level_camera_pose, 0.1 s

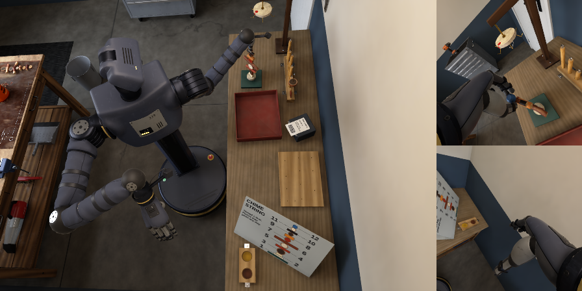R -303 1061 173, 0 100 0, 43 0 -90, 96, tips 15 -12 123, 21 106 124, 4 106 125, -13 107 122, -28 104 102. L 23 1329 1130, 1 100 0, -1 0 -100, 21, tips 15 -29 125, 24 -65 126, 6 -65 126, -10 -40 66, -21 -39 59. Camera 2424, -11 92 38, 99 12 0
R424765293500600500543500410096t500500500i500500500m500500500r500500500l500500500 L506832533501600500499500400021t500500500i500500500m500500500r500500500l500500500

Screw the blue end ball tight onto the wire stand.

L506832533500600500512500401015t500496499i500503500m500502500l500500499
